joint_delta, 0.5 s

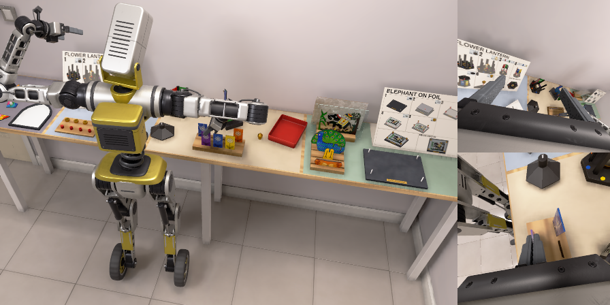R joints 66 101 -101 128 -71 46 -76, 246 -289 107, 5 55 -83, 100 -9 0, 2. L joints 5 83 59 124 -66 86 40, 325 308 529, 74 -45 -51, -26 -88 40, 110. Torso joints 462. Base. Camera -1220 -496 1376, 73 5 -69, 9 -100 3

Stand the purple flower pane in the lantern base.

R536549588545543596546498 B500500500
